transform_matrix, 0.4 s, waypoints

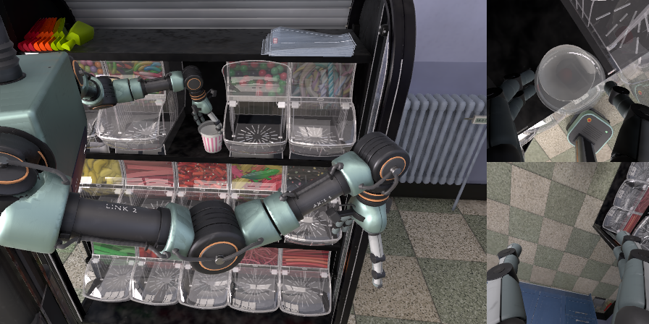R 657 -236 209, 0 0 -100, 0 100 0, 126, tips 0 -75 146, 12 74 147, -12 74 147. L 486 588 122, 23 23 -95, 53 -84 -7, 96, tips 0 60 145, 12 -53 146, -12 -53 147. Camera 307 -654 767, 21 81 -55, 97 -26 -2
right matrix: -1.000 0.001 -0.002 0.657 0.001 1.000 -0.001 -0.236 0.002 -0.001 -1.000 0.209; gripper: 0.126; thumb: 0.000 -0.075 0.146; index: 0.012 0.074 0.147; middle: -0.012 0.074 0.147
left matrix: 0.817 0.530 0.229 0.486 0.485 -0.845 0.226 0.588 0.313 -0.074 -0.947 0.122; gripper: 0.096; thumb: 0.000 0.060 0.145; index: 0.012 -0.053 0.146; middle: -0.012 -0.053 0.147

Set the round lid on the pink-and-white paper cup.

right matrix: -1.000 0.001 -0.001 0.657 0.001 1.000 0.000 -0.236 0.001 0.000 -1.000 0.209
left matrix: 0.816 0.530 0.232 0.487 0.484 -0.845 0.229 0.590 0.317 -0.074 -0.945 0.121; gripper: 0.081; thumb: 0.000 0.053 0.146; index: 0.012 -0.047 0.147; middle: -0.012 -0.049 0.147
